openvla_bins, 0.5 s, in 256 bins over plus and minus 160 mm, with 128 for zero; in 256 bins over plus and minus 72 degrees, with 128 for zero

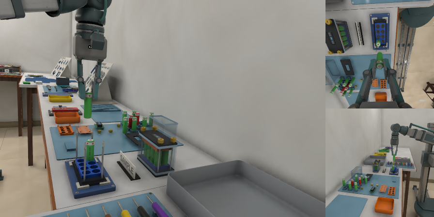R -185 -40 559, -10 98 19, -87 1 -50, 17. Base. Camera 1086, 9 -98 -19

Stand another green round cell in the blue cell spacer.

135 203 123 128 128 128 30 128 128 128
